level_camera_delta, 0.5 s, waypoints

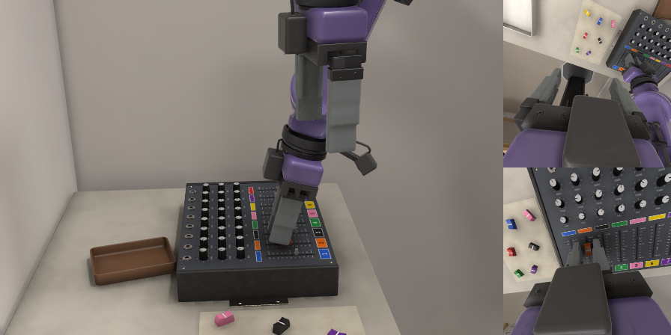R 33 438 828, -26 97 -1, -5 0 100, 23. L 72 217 646, 0 100 0, -22 0 98, 94. Camera 1328, -1 38 92, 100 2 0

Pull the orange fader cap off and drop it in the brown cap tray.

R500505500500500500477 L501500500
